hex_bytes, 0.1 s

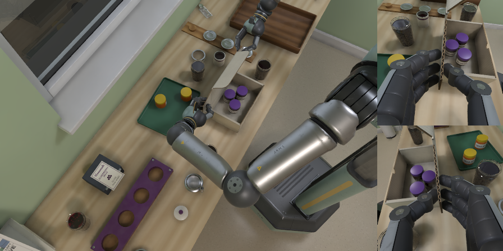R 229 1109 871, -48 50 -72, -83 1 56, 0, tips 0 -9 144, 23 7 146, 0 7 146, -23 8 146. L 62 1111 596, 41 50 76, 88 0 -47, 1, tips 0 11 145, 23 -7 147, 0 -7 147, -23 -7 147. Base. Camera 1288, 0 91 42, 100 0 0

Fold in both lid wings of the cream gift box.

8057C580773B809865FF18008008008008008008008008008008008008068397FB8AB7FE798FFF8007D77F08008257EE8008187F98008167F9800800800
